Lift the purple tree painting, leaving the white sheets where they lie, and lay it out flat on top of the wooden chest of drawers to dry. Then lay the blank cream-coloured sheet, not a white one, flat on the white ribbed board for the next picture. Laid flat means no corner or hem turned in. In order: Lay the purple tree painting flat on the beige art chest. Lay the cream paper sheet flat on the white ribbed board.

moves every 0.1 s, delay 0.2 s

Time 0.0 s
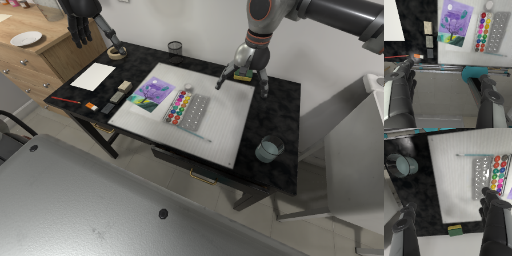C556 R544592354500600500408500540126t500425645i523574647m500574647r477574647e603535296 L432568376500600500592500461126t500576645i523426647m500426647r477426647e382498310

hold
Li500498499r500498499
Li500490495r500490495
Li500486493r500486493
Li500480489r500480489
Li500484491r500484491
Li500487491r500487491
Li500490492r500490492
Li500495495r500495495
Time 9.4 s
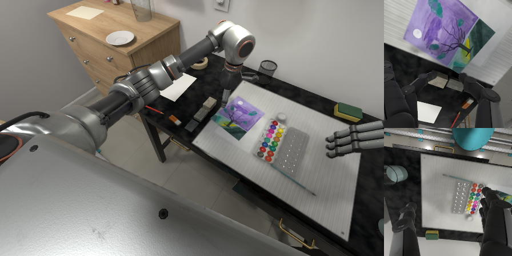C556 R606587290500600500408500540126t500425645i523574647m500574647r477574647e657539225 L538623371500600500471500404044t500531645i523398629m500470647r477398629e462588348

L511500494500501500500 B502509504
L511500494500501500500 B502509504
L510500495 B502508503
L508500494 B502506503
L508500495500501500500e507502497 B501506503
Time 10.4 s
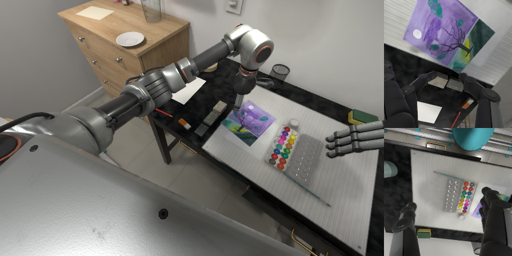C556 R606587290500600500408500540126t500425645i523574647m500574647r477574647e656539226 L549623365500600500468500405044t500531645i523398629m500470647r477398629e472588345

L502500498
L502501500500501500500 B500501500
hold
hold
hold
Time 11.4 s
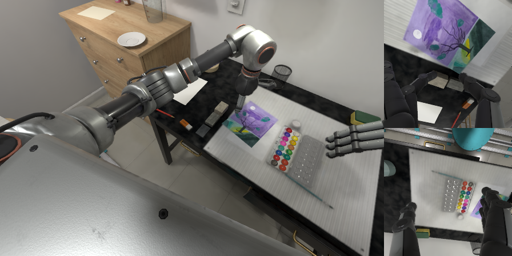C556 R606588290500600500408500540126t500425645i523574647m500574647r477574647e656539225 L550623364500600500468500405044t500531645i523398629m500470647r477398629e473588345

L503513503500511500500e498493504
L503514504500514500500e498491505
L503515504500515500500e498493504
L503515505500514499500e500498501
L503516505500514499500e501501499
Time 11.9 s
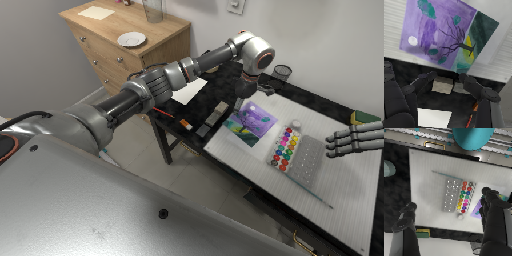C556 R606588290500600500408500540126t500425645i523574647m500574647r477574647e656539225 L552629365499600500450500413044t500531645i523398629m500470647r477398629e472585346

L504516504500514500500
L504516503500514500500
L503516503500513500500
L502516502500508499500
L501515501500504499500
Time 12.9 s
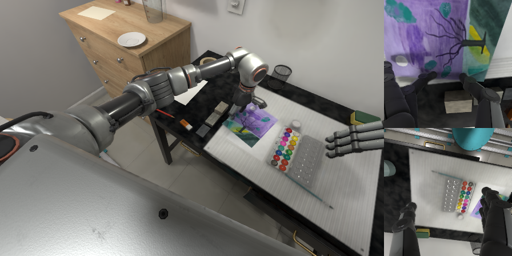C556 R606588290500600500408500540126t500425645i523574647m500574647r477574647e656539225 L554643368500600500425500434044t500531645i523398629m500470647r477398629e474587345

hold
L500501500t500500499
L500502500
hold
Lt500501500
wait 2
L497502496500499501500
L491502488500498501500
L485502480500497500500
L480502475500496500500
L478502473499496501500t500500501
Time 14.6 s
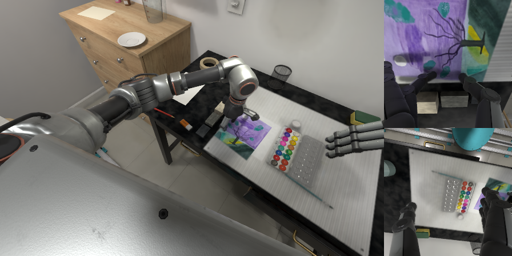C556 R606588290500600500408500540126t500425645i523574647m500574647r477574647e656539225 L542643352501600501431501428043t500530645i523398629m500470647r477398629e459593346

L478502471500496501500t500503501
L478502471499496501500t500504501
L480502474499496500500
L483502479499497500500t500504500
L488503486t500504500
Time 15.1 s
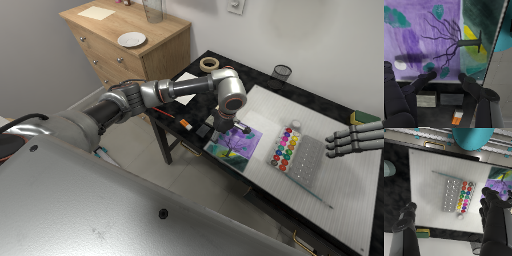C556 R606588290500600500408500540126t500425645i523574647m500574647r477574647e656539225 L530643337500600501436500423043t500530645i523398629m500470647r477398629e449597345

L495503493500499501500t500504500
hold
hold
L499502500
hold
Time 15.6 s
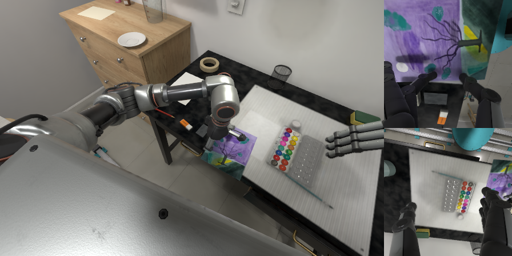C556 R606588290500600500408500540126t500425645i523574647m500574647r477574647e656539225 L526643330500600500439500421044t500532645i523398629m500471646r477398629e445599344

L500502498500503500500
L502502497500507500500
L502502497500508500500
L502502498500507500500t500502501m500498501
L501502498t500501501
L501502499499502500500
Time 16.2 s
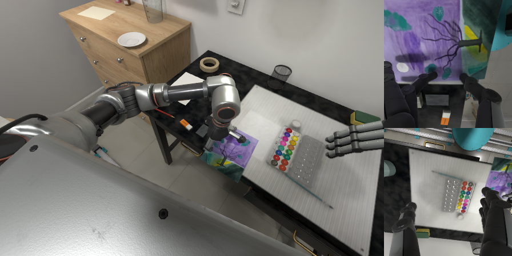C556 R606588290500600500408500540126t500425645i523574647m500574647r477574647e656539225 L526643330500600501433500426044t500533645i523398629m500471646r477398629e446598344

Lm500497500
L500503500500500500500t500501500
L499501499
L498492496502500499500m500497501e499492505
L498482491503499497500m500499501e499485509
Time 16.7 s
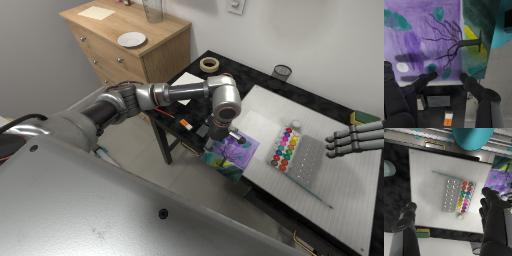C556 R606588290500600500408500540126t500425645i523574647m500574647r477574647e656539225 L527643329500600500430500429044t500533645i523398629m500471646r477398629e446598345

L497484483507498494500t500499500m500501500e496490506
L496492475511497490500
L496496471513496488500
L496497470514496488500e502502499
L496498470514497488500e511493503
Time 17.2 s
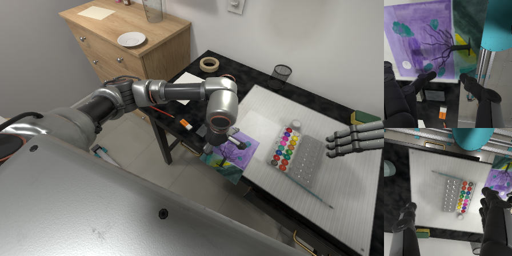C556 R606587290500600500408500540126t500425645i523574647m500574647r477574647e656539225 L525637322509599511433514427046t500533645i523398629m500469647r477398629e444595347

L496498470514497488500e519489505
L496500471513497489500e528489504
L497505473513497489500e535492501
L498519482512498490500e531495498
L501531493510499492500e524496498
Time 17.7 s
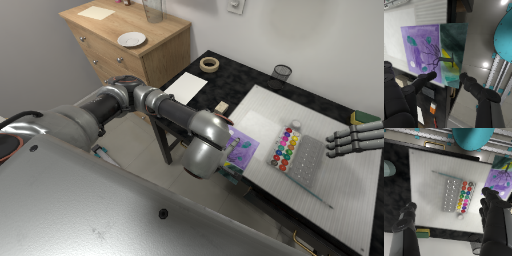C556 R606587290500600500408500540126t500425645i523574647m500574647r477574647e656539225 L524636307529588537444547432045t500532645i523398629m500470647r477398629e452592348

L507526506506499495500e516490502
L513513516503500498500e511480507
L515505519e510474509
L514501517e509475508
L509499510499500500500e505484505
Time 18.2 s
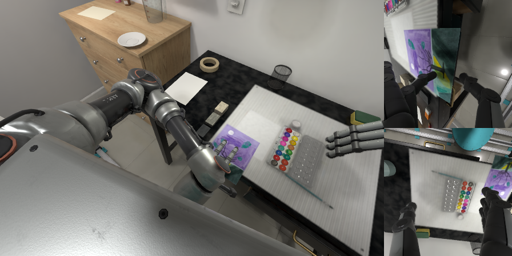C556 R606588290500600500408500540126t500425645i523574647m500574647r477574647e656539225 L527647306539576551453565440045t500532645i523398629m500470647r477398629e464587348

Le501494502
hold
hold
L499499499t500497500m500503500e504496500
L498498498t500494500m500505500e507492501
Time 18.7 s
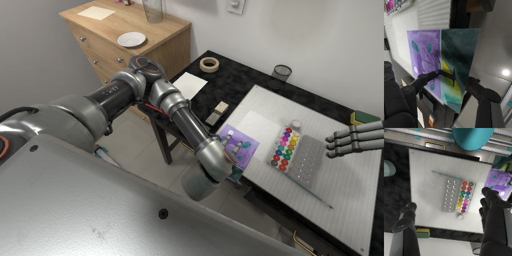C556 R606588290500600500408500540126t500425645i523574647m500574647r477574647e656539225 L530647310539577551453564439045t500532645i523398629m500470647r477398629e467580350

L498498498m500505500e508490501
L498497498t500494500m500505500e508491500
L498497497t500494500m500505500e508492500
L498498497t500494500m500505500e509491500
L498498497t500494500m500505500e509491500
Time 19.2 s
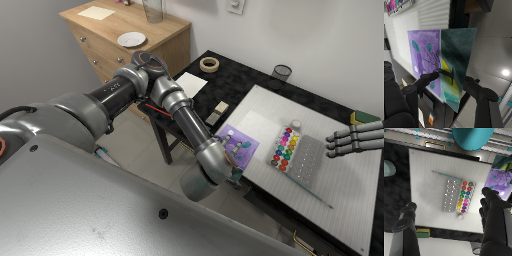C556 R606588290500600500408500540126t500425645i523574647m500574647r477574647e656539225 L529646309539577551453564439035t500527645i523398629m500474647r477398629e470576351

L498497498t500494500m500505500e508490500
L498497498t500494500m500505500
L498497497t500494500m500505500
L498497497t500494500m500505500e505497499
L498497498t500494500m500505500e507493499
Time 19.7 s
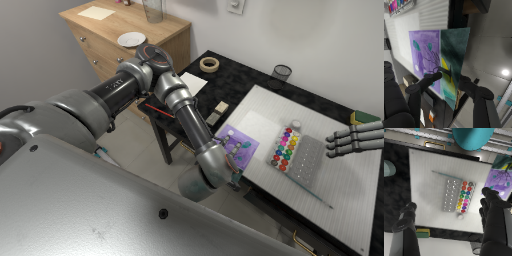C556 R606588290500600500408500540126t500425645i523574647m500574647r477574647e656539225 L528644308539577551453564439020t500519645i523398629m500481647r477398629e474571351

L499497498t500494500m500505500e509490499
L499498498t500494500m500505500e509491498
L499499499t500494500m500505500e505495499
Lt500494500m500505500
Lt500494500m500505500
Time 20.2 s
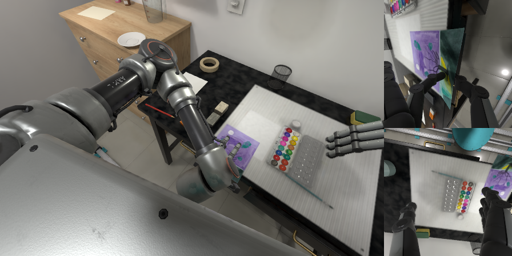C556 R606588290500600500408500540126t500425645i523574647m500574647r477574647e656539225 L527643307539577551453564439005t500511645i523398629m500488647r477398629e477568350

L500498500t500494500m500506500
L503489504t500494499m500507499
L507478509t500497499m500504499
L512469513t500492497i500501501m500510496r500501501
L517463516t500489495i500506505m500515493r500506505
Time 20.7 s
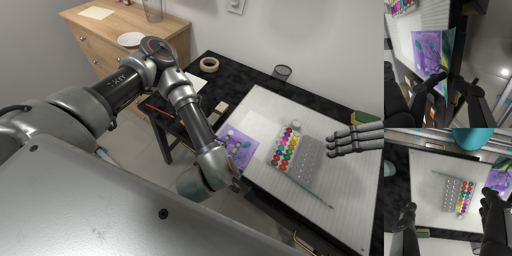C556 R606587290500600500408500540126t500425645i523574647m500574647r477574647e656539225 L528640307539577551453564439000t500508647i523398629m500491648r477398629e477566351

L522461520t500486493m500518491
L527462522i500506505r500506505
L531463524t500487494i500506505r500506505
L532464525i500506505m500518492r500506505
L532464525i500507505r500507505
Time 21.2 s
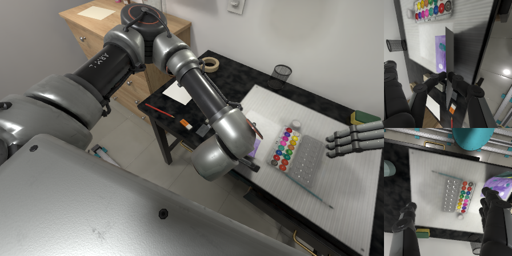C556 R606587290500600500408500540126t500425645i523574647m500574647r477574647e656539225 L538621317539577551453564439000t500507647i523403634m500491648r477403634e474548353

L533463524
L532462522
L531461520i500504502r500504502
L529458518i500504503r500504503
L527456515i500505503r500505503
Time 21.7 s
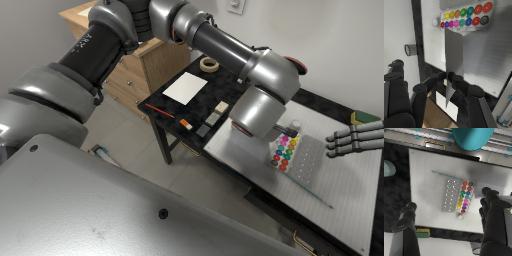C556 R606587290500600500408500540126t500425645i523574647m500574647r477574647e656539225 L556601330539577551453564439000t500507647i523411640m500491648r477411640e472534352

L526454511
L524452507i500500499r500500499
L521452505i500500499r500500499
L519454503i500501500r500501500
L515463502i500505502r500505502
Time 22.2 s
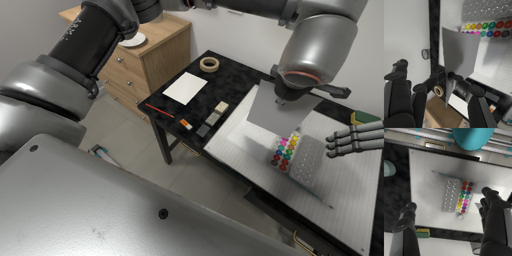C556 R606587290500600500408500540126t500425645i523574647m500574647r477574647e656539225 L570576337539577551453564439000t500507647i523416643m500491648r477416643e476523348

L510474501i500506503r500506503
L505487501
hold
hold
hold
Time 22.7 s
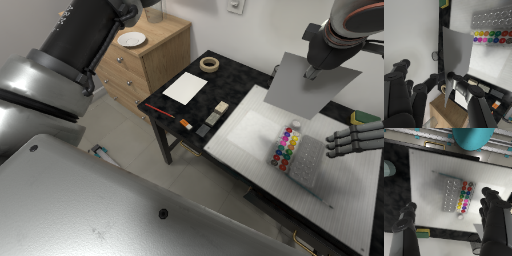C556 R606587290500600500408500540126t500425645i523574647m500574647r477574647e656539226 L577559338539577551453564439000t500507647i523421644m500491648r477421644e480515344

hold
B500501500
B501504499
B502509498
B503514498
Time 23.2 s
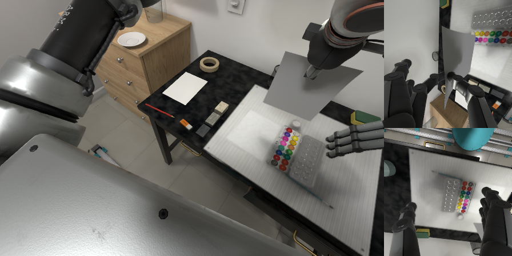C556 R606587290500600500408500540126t500425645i523574647m500574647r477574647e656539225 L577559338539577551453564439000t500507647i523422645m500491648r477422645e479515344

B505519497
L499500501 B506524496
B507529495
B508533495
B509537494
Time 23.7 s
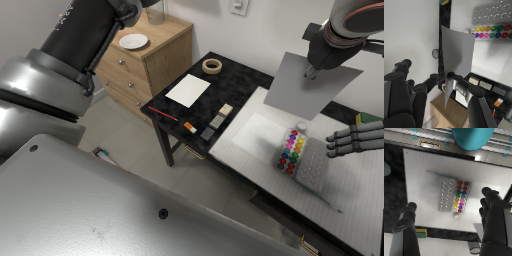C556 R606587290500600500408500540126t500425645i523574647m500574647r477574647e656539225 L577559338539577551453564439000t500507647i523422645m500491648r477422645e479515344

B510541493
B511546493
B511550492
B511553491
B512556491
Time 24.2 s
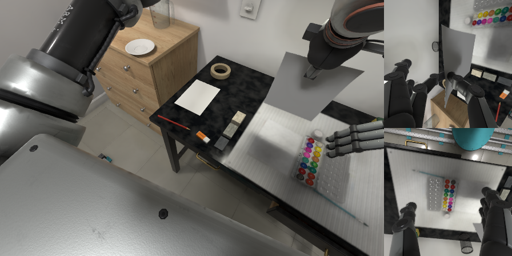C556 R605588290500600500408500540126t500425645i523574647m500574647r477574647e656539226 L577559338539577551453564439000t500507647i523422645m500491648r477422645e479515344

B513559491
B513563490
B512565489
B512567489
B512569489
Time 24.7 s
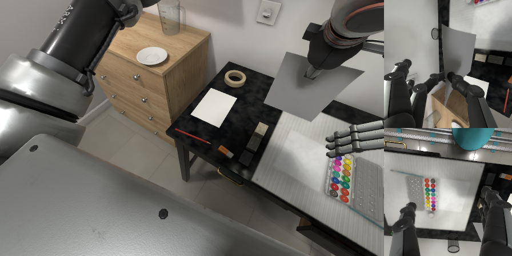C556 R605588290500600500408500540126t500425645i523574647m500574647r477574647e656539225 L577559338539577551453564439000t500507647i523422645m500491648r477422645e479515344

B512571489
B511572488
B511573488
B511574488
B509574488
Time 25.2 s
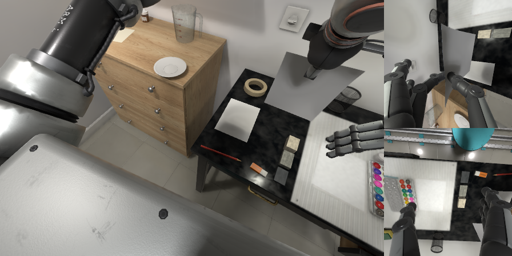C556 R606588290500600500408500540126t500425645i523574647m500574647r477574647e656539225 L577559338539577551453564439000t500507647i523422645m500491648r477422645e479515344

B508574488
B508573489
B508572489
B507570489
B505569489
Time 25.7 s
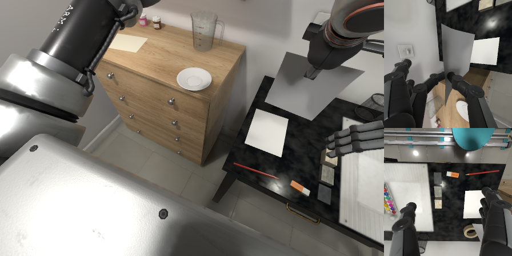C556 R606587290500600500408500540126t500425645i523574647m500574647r477574647e656539226 L577559338539577551453564439000t500507647i523422645m500491648r477422645e480515344

B505567489
B505565489
B503562490
B503559491
B503555491
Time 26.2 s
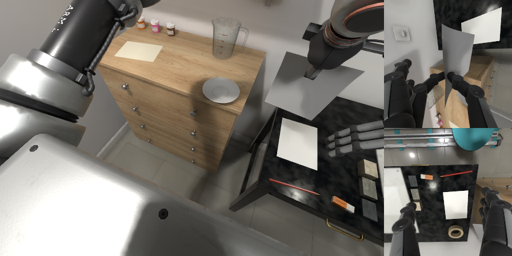C556 R606587290500600500408500540126t500425645i523574647m500574647r477574647e657539225 L578559338539577551453564439000t500507647i523422645m500491648r477422645e480515344

B502552492
B501548493
B501544493
B501540493
B500536494
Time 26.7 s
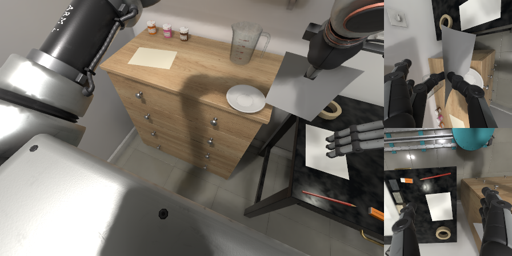C556 R606587290500600500408500540126t500425645i523574647m500574647r477574647e656539225 L577559338539577551453564439000t500507647i523422645m500491648r477422645e480515344

B500531495
B500526496
B500521497
B500516498
B500511498
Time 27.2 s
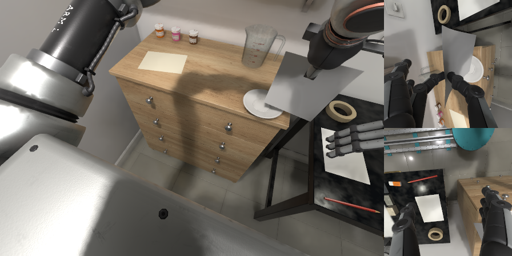C556 R606587290500600500408500540126t500425645i523574647m500574647r477574647e657539225 L578559338539577551453564439000t500507647i523422645m500491648r477422645e480515344

hold
hold
hold
hold
hold
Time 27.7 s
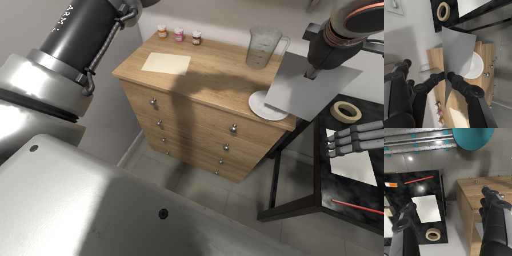C556 R606587290500600500408500540126t500425645i523574647m500574647r477574647e657539225 L578559338539577551453564439000t500507647i523422645m500491648r477422645e480515344

hold
hold
hold
hold
hold
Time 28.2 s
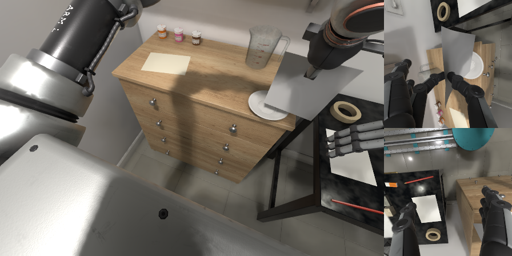C556 R606587290500600500408500540126t500425645i523574647m500574647r477574647e656539225 L577559338539577551453564439000t500507647i523422645m500491648r477422645e480515344

hold
L494501511500499500500
L488501523500498500500
L482502536500497499500
L478502544501496499500
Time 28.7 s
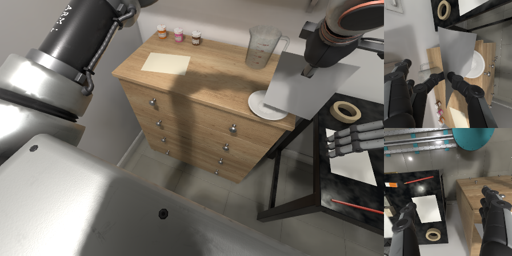C556 R606587290500600500408500540126t500425645i523574647m500574647r477574647e656539226 L576559341539577551454564439000t500507647i523422645m500491648r477422645e478516345

L476502547501496500500
L476502548501496500500
L476502548501496500500
L476503548501496500500
L476503548501495499500
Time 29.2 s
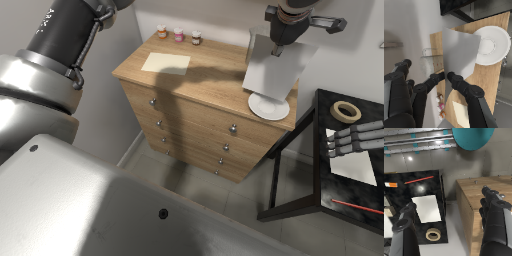C556 R606587290500600500408500540126t500425645i523574647m500574647r477574647e656539225 L564560365536576555459565437000t500507647i523422645m500491648r477422645e463519351

L476503548501495499500
L476502548501496500500
L476502548501496500500
L476502548501496499500
L476502548501496499500
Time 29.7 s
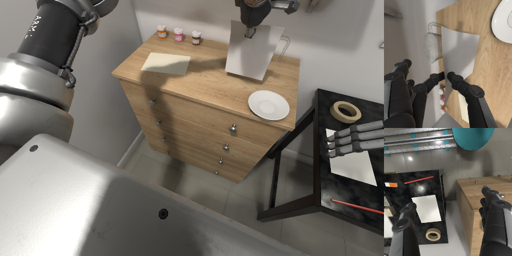C556 R606587290500600500408500540126t500425645i523574647m500574647r477574647e656539225 L550562392531575558464566434000t500507647i523422645m500491648r477422645e450524354

L476502547501495499500
L476506543501495500500
L476518523501497500500
L477529501500498500500
L481535483
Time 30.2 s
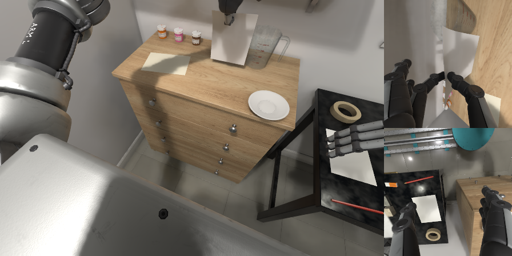C556 R606587290500600500408500540126t500425645i523574647m500574647r477574647e656539225 L537565416527574561470567432000t500507647i523422645m500491648r477422645e443529356

L485537472499500501500
L488537469498500501500
L488537469
L487535470498500501500
L488534470497500501500
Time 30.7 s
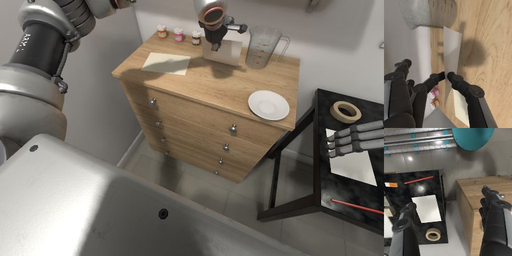C556 R606587290500600500408500540126t500425645i523574647m500574647r477574647e656539225 L528584405526575561471566431000t500507647i523422645m500491648r477422645e432536356

L488531472496500501500
L488529473496500502500
L489527474495500502500
L491525475495500502500
L491521479496500502500
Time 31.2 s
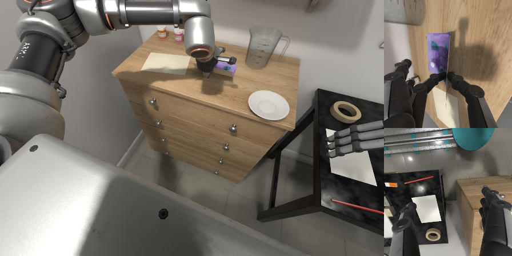C556 R606587290500600500408500540126t500425645i523574647m500574647r477574647e656539225 L521601389525579557469562428000t500507647i523422645m500491648r477422645e425542356

L493516484496500502500
L496509490
L499503497
hold
hold
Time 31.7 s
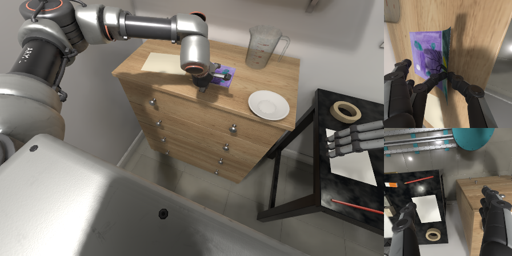C556 R606587290500600500408500540126t500425645i523574647m500574647r477574647e656539225 L518610380522583552468556424000t500507647i523422645m500491648r477422645e423546355

hold
hold
hold
L501500500
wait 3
Lt500490495i500498499m500515493r500498499
Lt500504498i500488494m500501497r500488494
Lt500518499i500486492m500485499r500486492
Lt500520499i500483489m500479499r500483489
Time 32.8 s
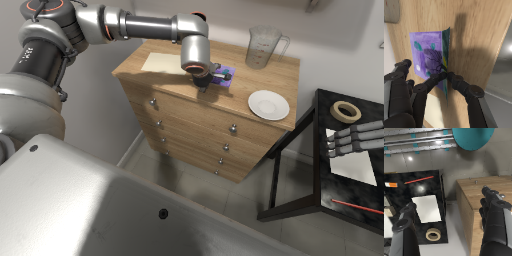C556 R606587290500600500408500540126t500425645i523574647m500574647r477574647e656539225 L518610380522583552468556424000t500507647i523422645m500491648r477422645e423546355

Lt500522499i500487491m500479500r500487491
Li500488491m500488500r500488491
hold
Lt500504500
hold
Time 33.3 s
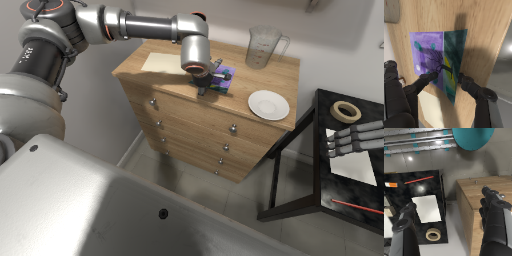C556 R606587290500600500408500540126t500425645i523574647m500574647r477574647e656539225 L518610380522583552468556424039t500528645i523401632m500471647r477401632e423546355

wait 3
L498499496
L495497488
L493495482
L491493480
L492486483
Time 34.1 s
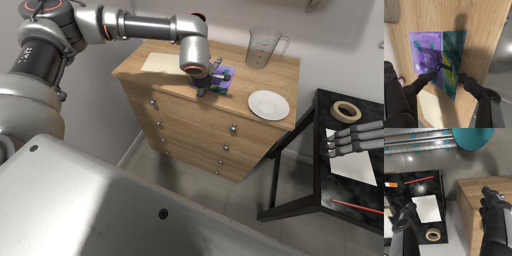C556 R606587290500600500408500540126t500425645i523574647m500574647r477574647e656539225 L517609378523583552468556424044t500531645i523398630m500470647r477398630e422546355

L494473487
L494469495498496500500e496480497
L491476504497490498500e496485497
L489486511496485497500
L487495514495483497500
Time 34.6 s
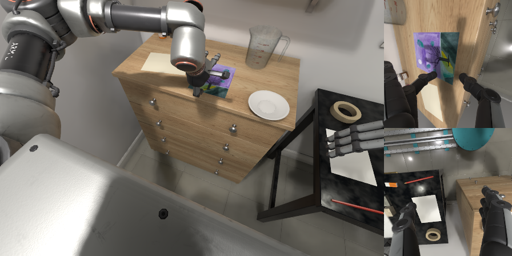C556 R606587290500600500408500540126t500425645i523574647m500574647r477574647e656539225 L513599370522583552470556423044t500532645i523398630m500470647r477398630e419540354

L487500515494483497500
L488502515495483497500
L488502515495483497500
L487501515495483496500
L487501515495483496500
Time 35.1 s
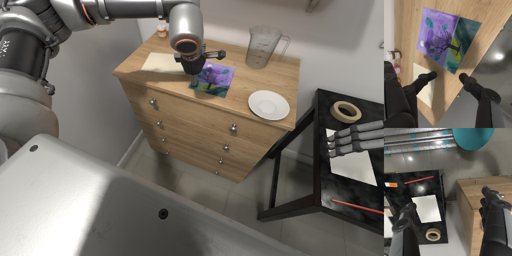C556 R606587290500600500408500540126t500425645i523574647m500574647r477574647e656539225 L506596377511587549498549413044t500532645i523398630m500470647r477398630e417539353

L487501516496483497500
L487502515496483497500
L488502515495484497500
L488501515495484497500
L487501515495483496500
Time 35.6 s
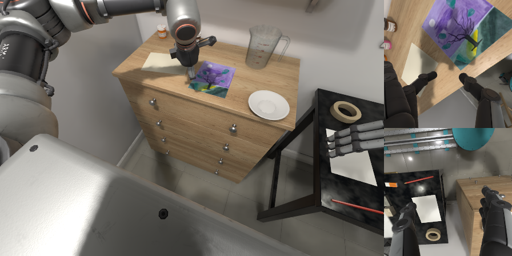C556 R606587290500600500408500540126t500425645i523574647m500574647r477574647e656539225 L499596385503590543530540413044t500532645i523398630m500470647r477398630e415541353

L487501515495483496500
L487501515495483497500
L487501515495483497500
L487502515496483497500
L487502515496484497500
